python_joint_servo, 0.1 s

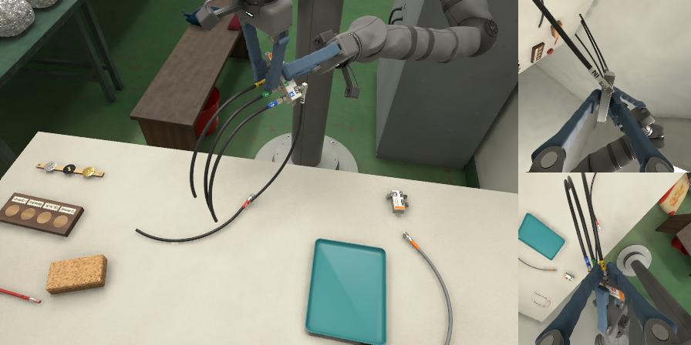R joints 96 6 -70 44 136 -141 -47, 667 -78 315, -4 3 -100, -66 -75 0, 10. L joints 47 30 -60 110 -10 -29 25, 637 -49 305, 75 -65 13, 34 54 77, 16. Camera 1228 13 753, -61 -13 -78, -16 99 -4
right.servo_j([1.674, 0.107, -1.221, 0.764, 2.374, -2.452, -0.817])
right.gripper.move(0.010)
left.servo_j([0.816, 0.516, -1.047, 1.918, -0.175, -0.508, 0.439])
left.gripper.move(0.016)

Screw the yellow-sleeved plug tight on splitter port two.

right.servo_j([1.676, 0.098, -1.225, 0.746, 2.379, -2.460, -0.820])
right.gripper.move(0.021)
left.servo_j([0.813, 0.512, -1.042, 1.915, -0.179, -0.508, 0.441])
left.gripper.move(0.000)
